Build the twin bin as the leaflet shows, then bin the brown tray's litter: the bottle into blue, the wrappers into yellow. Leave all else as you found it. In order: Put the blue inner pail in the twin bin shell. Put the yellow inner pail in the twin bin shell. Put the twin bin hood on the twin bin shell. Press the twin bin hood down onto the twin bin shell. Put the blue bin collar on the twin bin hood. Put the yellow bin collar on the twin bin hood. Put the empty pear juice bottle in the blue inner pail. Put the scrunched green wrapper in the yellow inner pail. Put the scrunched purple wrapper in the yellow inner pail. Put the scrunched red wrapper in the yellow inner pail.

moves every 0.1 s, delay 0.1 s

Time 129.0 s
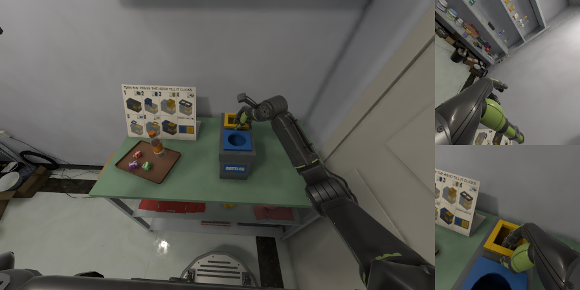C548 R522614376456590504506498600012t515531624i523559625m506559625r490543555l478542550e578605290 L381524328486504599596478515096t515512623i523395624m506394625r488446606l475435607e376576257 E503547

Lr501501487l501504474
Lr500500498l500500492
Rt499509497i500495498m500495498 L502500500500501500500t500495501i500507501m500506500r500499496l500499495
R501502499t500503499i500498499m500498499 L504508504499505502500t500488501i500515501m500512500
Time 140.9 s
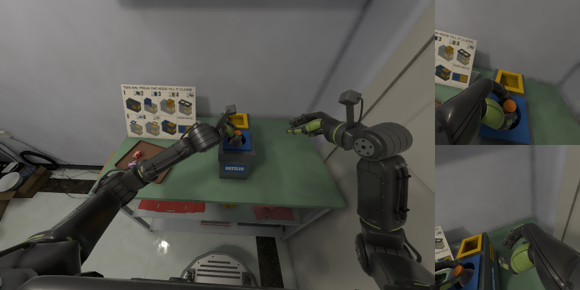C548 R565588343437565543556500583023t515528625i524566625m506566625r490540566l479539559e601617258 L518609355570567524535497406022t515474624i523437625m506437625r490457556l478458551e429607292 E503547

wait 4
L499498499
hold
hold
hold
Lt501489497i499506498m500505498
Lt499500500i500501500m500501500
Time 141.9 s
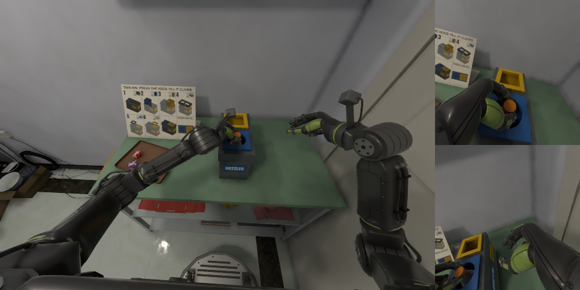C548 R565588343437565543556500583023t515528625i524566625m506566625r490540566l479539559e601617258 L518610355570567524535497406022t515474624i523437625m506437625r490457556l478458551e429608291 E503547

Lt500502500i500498500m500498500
Lt500503500i500495500m500496500
Lt500508500i500489500m500488500r500501502l500501501
Lt500520499i500477500m500475499r500504504l501502505
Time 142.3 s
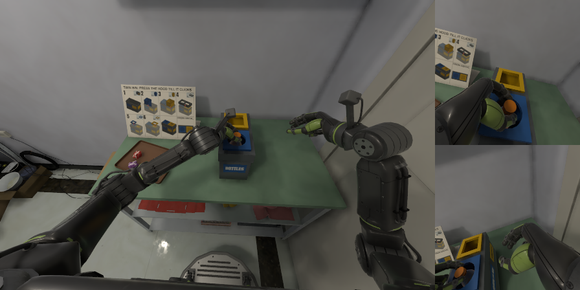C548 R565588343437565543556500583023t515528625i524566625m506566625r490540566l479539559e601617258 L518610355570567524535497406029t515478625i523433625m506434625r490457556l478458551e429608291 E503547

Lt500517499m500479499r500501505l500501503
Lt500510500m500488500r500501503l501501505
Lr500499504l501501504
Li501499500
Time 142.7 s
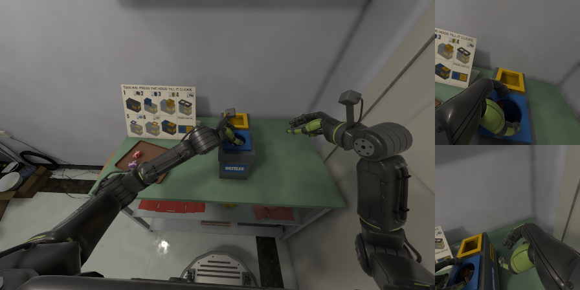C548 R565588343437565543556500583023t515528625i524566625m506566625r490540566l479539559e601617258 L518610355570567524535497406068t515495624i523412625m506411625r490459561l478460556e429608291 E503547

Lr500499503l500501502
Lr500500502
Ll500500501
Lr500501501
